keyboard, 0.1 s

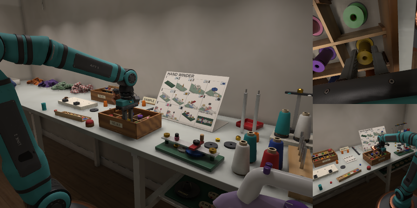R -145 365 998, 0 100 0, -61 0 -79, 26. Base. Camera 1220, 0 26 96, 100 1 0

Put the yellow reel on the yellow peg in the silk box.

> d1 f1 x26
